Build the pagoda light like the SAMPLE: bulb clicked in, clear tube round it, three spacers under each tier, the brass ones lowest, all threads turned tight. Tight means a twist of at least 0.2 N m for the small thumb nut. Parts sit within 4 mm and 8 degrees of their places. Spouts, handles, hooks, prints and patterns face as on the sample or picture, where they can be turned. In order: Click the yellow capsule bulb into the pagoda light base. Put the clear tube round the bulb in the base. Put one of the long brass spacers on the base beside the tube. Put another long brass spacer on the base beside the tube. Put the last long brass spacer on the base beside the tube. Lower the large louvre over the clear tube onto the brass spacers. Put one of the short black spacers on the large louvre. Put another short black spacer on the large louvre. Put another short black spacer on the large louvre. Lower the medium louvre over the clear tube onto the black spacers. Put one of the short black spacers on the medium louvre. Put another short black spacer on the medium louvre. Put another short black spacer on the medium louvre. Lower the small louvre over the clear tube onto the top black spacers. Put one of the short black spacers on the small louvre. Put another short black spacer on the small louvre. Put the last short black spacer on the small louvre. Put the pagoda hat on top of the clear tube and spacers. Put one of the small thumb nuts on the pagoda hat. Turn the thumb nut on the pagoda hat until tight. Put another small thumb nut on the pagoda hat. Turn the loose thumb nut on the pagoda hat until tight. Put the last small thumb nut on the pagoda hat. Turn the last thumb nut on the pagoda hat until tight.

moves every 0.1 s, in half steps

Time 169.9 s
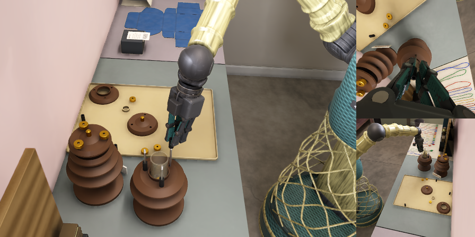C544 R506672412483597485566500425013e567570520

R500508500
R500506500
hold
hold
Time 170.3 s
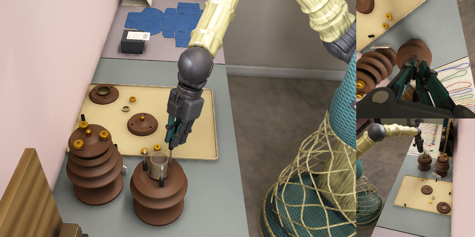C544 R506673413483597485566500425013e566571519

hold
R500510498
R500522498
R500544500
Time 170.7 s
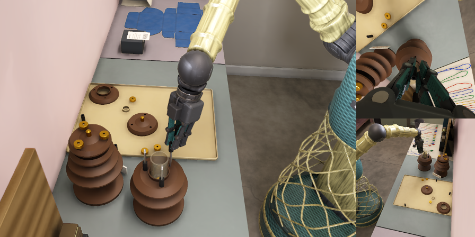C544 R506676412483597485566500425013e566571519

R500560500
R500570500e480528488
R502566500
R502548500500500500500
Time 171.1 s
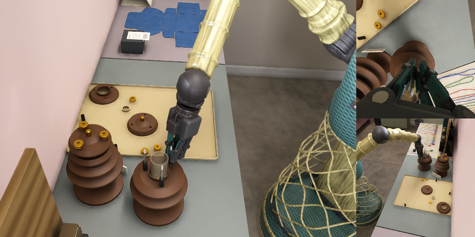C544 R506691413483598486566500425013e562576516

R502528500
R502512498
hold
hold
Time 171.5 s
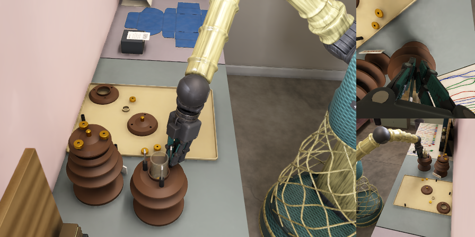C544 R506693412483597485566500425013e561578514

R500500500500500500511
hold
hold
hold
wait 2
